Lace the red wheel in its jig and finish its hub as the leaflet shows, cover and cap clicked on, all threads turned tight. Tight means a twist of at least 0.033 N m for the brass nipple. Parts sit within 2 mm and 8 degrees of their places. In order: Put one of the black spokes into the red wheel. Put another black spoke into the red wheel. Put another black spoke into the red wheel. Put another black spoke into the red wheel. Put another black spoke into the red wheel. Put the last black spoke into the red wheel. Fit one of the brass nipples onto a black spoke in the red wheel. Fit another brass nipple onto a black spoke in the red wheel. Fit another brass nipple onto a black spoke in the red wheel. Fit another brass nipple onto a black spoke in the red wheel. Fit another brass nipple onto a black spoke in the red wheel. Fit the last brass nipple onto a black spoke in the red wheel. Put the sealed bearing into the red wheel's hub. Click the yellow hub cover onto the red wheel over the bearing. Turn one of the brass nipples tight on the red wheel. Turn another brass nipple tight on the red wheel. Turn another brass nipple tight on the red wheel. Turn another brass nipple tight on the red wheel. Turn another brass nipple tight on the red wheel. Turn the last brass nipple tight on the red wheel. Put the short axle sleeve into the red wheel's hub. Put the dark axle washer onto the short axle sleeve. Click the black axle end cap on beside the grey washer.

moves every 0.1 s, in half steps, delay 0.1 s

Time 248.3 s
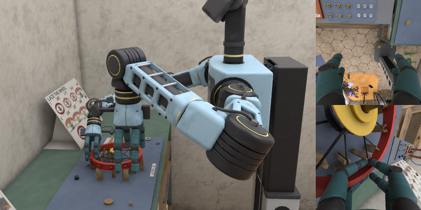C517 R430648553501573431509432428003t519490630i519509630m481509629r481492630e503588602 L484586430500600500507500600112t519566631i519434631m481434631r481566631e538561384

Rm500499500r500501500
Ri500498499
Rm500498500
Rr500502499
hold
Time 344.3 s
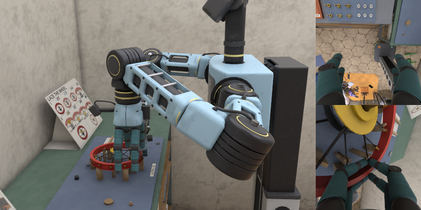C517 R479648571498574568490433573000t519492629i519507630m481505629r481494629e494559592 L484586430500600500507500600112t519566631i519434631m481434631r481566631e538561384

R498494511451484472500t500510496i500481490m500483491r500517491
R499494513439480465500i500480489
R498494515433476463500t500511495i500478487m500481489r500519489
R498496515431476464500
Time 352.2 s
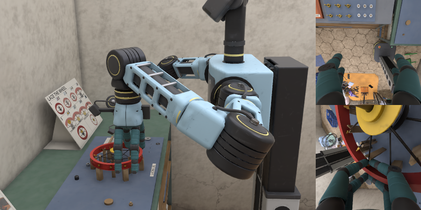C517 R476648575548579462449561560000t518493630i519508630m481505630r481494630e514571621 L484586430500600500507500600112t519566631i519434631m481434631r481566631e538560384

Rt500508496i500486493m500487493r500513493
Rt500506498i500489495m500491495r500509496
hold
hold
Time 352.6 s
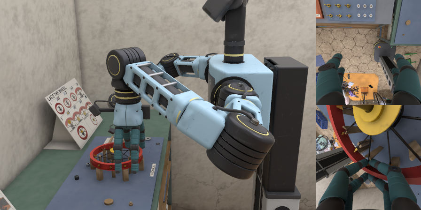C517 R476648575545583468448553567000t518493630i519508631m481505630r481494630e515569622 L484586430500600500507500600112t519566631i519434631m481434631r481566631e538560384

hold
hold
R503500499
hold
hold
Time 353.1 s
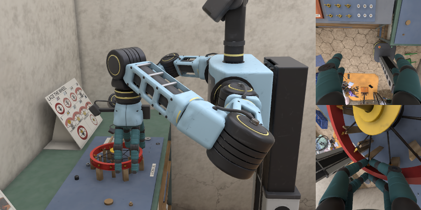C517 R476648575545583468448554567000t518493631i519509631m481505630r481494630e515569622 L484586430500600500507500600112t519566631i519434631m481434631r481566631e538560384

Rt500503499i500495498m500495498r500505498
Rt500499500i500499500m500500501r500501500
Rt500498500i500502500m500502500r500498500
Rt500496500i500504500m500504500r500496500
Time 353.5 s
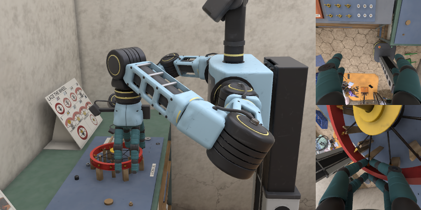C517 R476648575545583468448554567001t518492631i519509631m481506631r481493630e515569622 L484586430500600500507500600112t519566631i519434631m481434631r481566631e538560384

Rm500503499
hold
Ri500500499m500502500
Rt500499500i500499500r500499500
R501496498507502504500m500501500
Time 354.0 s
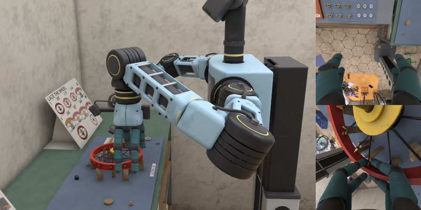C517 R476648575545583468448554567008t518489631i519513631m481510630r481490630e515569622 L484586430500600500507500600112t519566631i519434631m481434631r481566631e538560384

R499490497516506508500
R501484494539514517500t500497500i500502500m500503500r500497500
R505482489563522527500t500498500
R510484480586530539500e472440473
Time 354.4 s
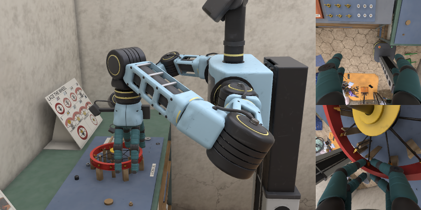C517 R476647574540588475449545573009t518487631i519512631m481511630r481489630e515567622 L484586430500600500507500600112t519566631i519434631m481434631r481566631e538560384

R513492475600536548500m500502500
R512500472606538554500t500502499i500497499m500498499r500503499
R511508474604538555500t500503499i500495499m500495499r500505499
R508512479592532553500t500501500i500498500m500498500r500501500
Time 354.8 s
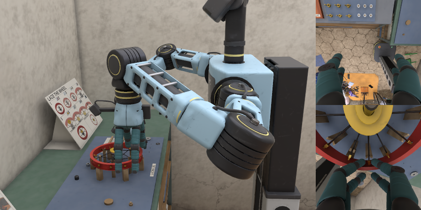C517 R477646572517596522461486591011t518486631i519514631m481513630r481487630e508557615 L485586430500600500507500600112t519566631i519434631m481434631r481566631e538560384

R507514488574524544500t500501500i500497499m500497499r500502499
R508512495553516533500t500498501i500502501m500502501r500498501
R507510500534510521500t500499501r500498501
R507506504519506512500t501500500i500499500m500500501r500500501
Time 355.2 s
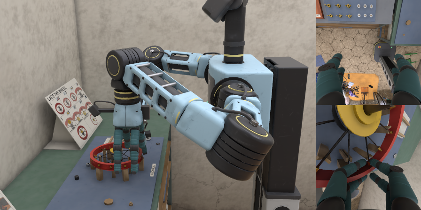C517 R478648570501578563486438577007t518488630i519511630m481510630r481490630e495558594 L484586429500600500507500600112t519566631i519434631m481434631r481566631e538560384

Rt500502499i500496499m500497499r500503499
Rt500502500m500496499r500504499
Rt500502500i500496499
hold
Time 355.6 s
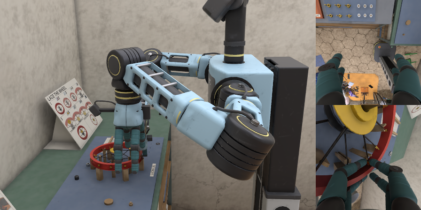C517 R478648570498573569491431572004t519489630i519509630m481509630r481490630e494560590 L484586430500600500507500600112t519566631i519434631m481434631r481566631e538560384

Ri500497499m500498499r500502499
Rt500501500
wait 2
Rt500504498i500493497m500495498r500505498
Rt500505497i500490496m500492497r500507497
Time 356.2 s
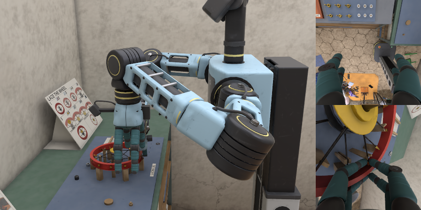C517 R478648570499572569491431572002t519491630i519509630m481507629r481493629e494560590 L484586430500600500507500600112t519566631i519434631m481434631r481566631e538560384

R502500501493498496500t500505498r500508497
R502498504483492489500i500490496
R500496507467488482500
R498494511451482472500t500506498i500487494m500491496r500509496
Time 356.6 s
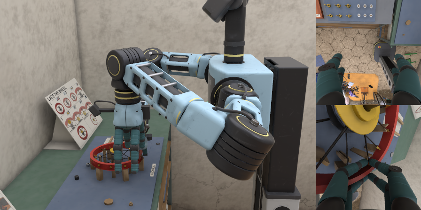C517 R478648571500576565487436575000t519492630i519509630m481506629r481494629e494559592 L484586430500600500507500600112t519566631i519434631m481434631r481566631e538560384

R499494513441478466500t500507496i500484492m500488494r500512494
R498494515433476463500t500509496i500482491m500486493r500514493
R496496514431476464500t500510495i500480489m500484491r500516491
R495496516431476464500t500511495i500478488m500482490r500518490
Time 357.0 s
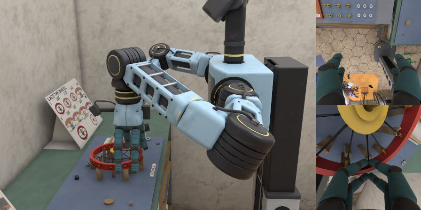C517 R478647572510593536467469589000t519493629i519508630m481505629r481494629e502557608 L484586430500600500507500600112t519566631i519434631m481434631r481566631e538560384

R493498515430476466500t500512494i500477487m500481489r500519489
R494500513430474466500
R494502513428476467500
R494504513430476468500
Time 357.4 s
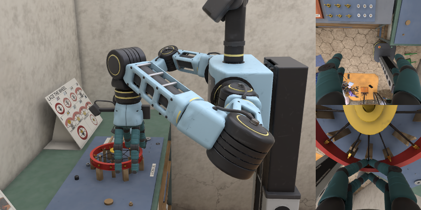C517 R477647573528596499452515587000t519493629i519508630m481505629r481495629e513560620 L484586430500600500507500600112t519566631i519434631m481434631r481566631e538560384

R494506513429476470500
R494508510428476472500
R495508508433480475500
R497508505444484480500
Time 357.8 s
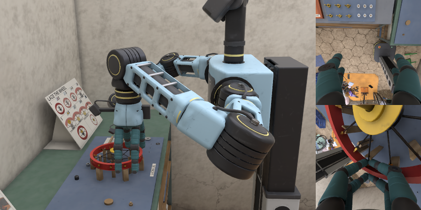C517 R476648575547582466448556564000t519493629i519508630m481505629r481495629e515568622 L484586430500600500507500600112t519566631i519434631m481434631r481566631e538560384

R498506503462488486500
R500502500
R503500499500500500500e492496495
R505498496519506507500
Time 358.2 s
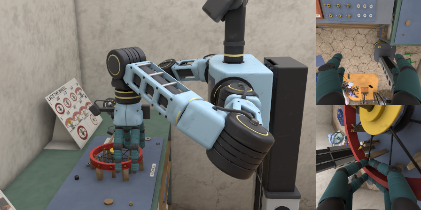C517 R476648575555569453449572547000t519493629i519507630m481505629r481495629e512575618 L484586430500600500507500600112t519566631i519434631m481434631r481566631e538560384

R506496494533510511500
R506494494540512515500t500507497i500484492m500488494r500512494
R506494494534510514500t500508496i501482490m500486492r500514492
R505496496521506508500t500510496i501480489m500483491r500517491
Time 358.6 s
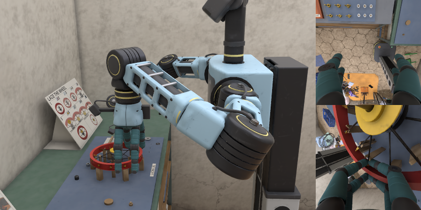C517 R476648575547580464448559562000t519492629i519507630m481505629r481494629e513570620 L484586430500600500507500600112t519566631i519434631m481434631r481566631e538561384

Rt499512494i501478487m500481489r500519489
hold
hold
Rt500509496i501481489m500484491r500516491
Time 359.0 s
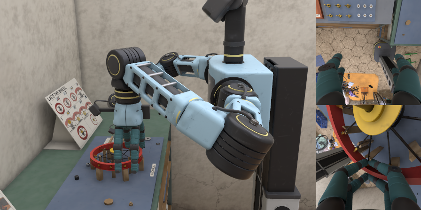C517 R476648575545583468448553567000t518492629i519507630m481505629r481495629e514568621 L484586430500600500507500600112t519566631i519434631m481434631r481566631e538561384

Rt500505498i500488494m500491495r500509495
Rt500502499i500496498m500497498r500503498
R503498499502502501500t500499500i500501500m500501500r500499500
R501494498511504505500t500499500i500501500m500501500r500499500
R498488496526508511500
R501484491552516523500t500498500i500501500m500501500r500499500
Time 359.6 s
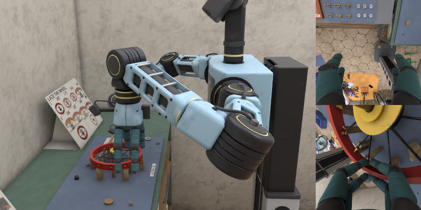C517 R476648575543585471448550569003t518491629i519510630m481507629r481493629e514567622 L484586430500600500507500600112t519566631i519434631m481434631r481566631e538561384

R507482485575526535500
R512488477595534545500
R515494472604538553500t500501501m500502501r500498501e433444423
R513504475604538555500t500500501i500501500m500503501r500497501e414470392
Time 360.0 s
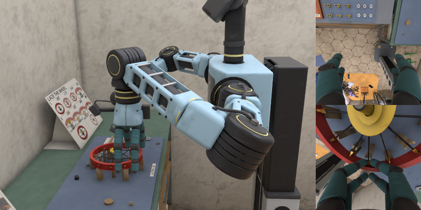C517 R477646573524597508455504589006t518489629i519511630m481508629r481492629e509558616 L485586430500600500507500600112t519566631i519434631m481434631r481566631e538560384

R509510477599534557500t500499501m500503501r500497501e411502374
R508514484583528549500i500501501m500503501
R506514490565520540500t500498501i500501501r500498501
R507512497541514528500m500502501r500498501
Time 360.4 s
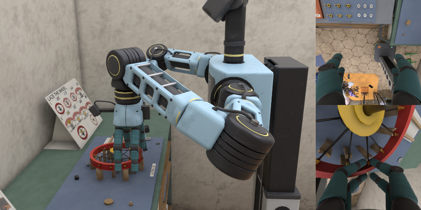C517 R478647570504585553478449583007t518489630i519511630m481511630r481489630e498558601 L484586430500600500507500600112t519566631i519434631m481434631r481566631e538560384

R508508503524508518500
R507504504512504507500t500503499i500495498m500496499r500504499
Ri500494498m500495498
Rr500505498
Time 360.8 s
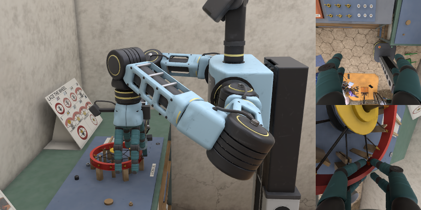C517 R478648570498573568491432573007t518489631i519511631m481512631r481488631e494561592 L484586430500600500507500600112t519566631i519434631m481434631r481566631e538560384

Rt500502500m500497499
hold
Rr500501500
Ri500496499m500498500
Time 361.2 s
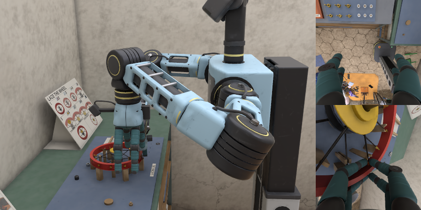C517 R478648570498573569491431572003t518491630i519509630m481507629r481492629e494561591 L484586430500600500507500600112t519566631i519434631m481434631r481566631e538560384

Rr500502500
Rt500502499
Rt500501499m500499500r500501500
Rt500499500i500499500m500503501r500498501
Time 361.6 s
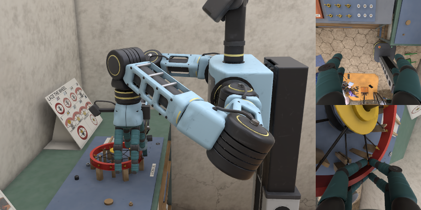C517 R478648570498572569490431572002t518491630i519509631m481507630r481493630e494561591 L484586430500600500507500600112t519566631i519434631m481434631r481566631e538560384

R502502504
Rm500501500
Rt500501500i500497499m500499500r500501500
Ri500496499m500497499r500502499
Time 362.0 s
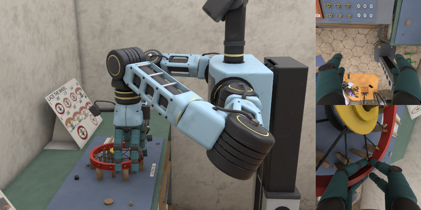C517 R478648571498573569491431572003t518491630i519510631m481509630r481491631e494561591 L484586430500600500507500600112t519566631i519434631m481434631r481566631e538560384

hold
Rm500499500
Rt500504498i500491496m500494497r500506497
Rt500510495i500483491m500486493r500514493
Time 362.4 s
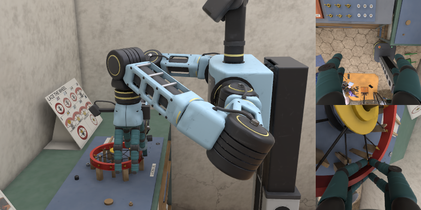C517 R478648571498573569491431572002t518491631i519509631m481507630r481492630e494561591 L484586430500600500507500600112t519566631i519434631m481434631r481566631e538560384

Rt500515493i500476486m500479488r500521488
R502500501i500476486m500480488
R502498501495498497500
R499496502483494489500t500508497i500483492m500487494r500513494
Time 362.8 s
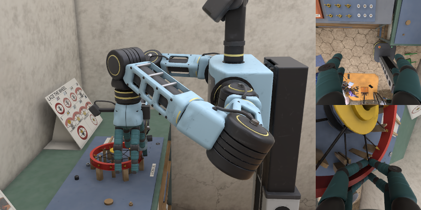C517 R478649571498573569490431572000t518493629i519508630m481505629r481495629e494561591 L484586430500600500507500600112t519566631i519434631m481434631r481566631e538560384

R497494505467490482500t500504498i500489495m500494497r500507497
R496494510451484472500
R497494512441480466500
R496494514435476464500t500506497i500486493m500490495r500510495
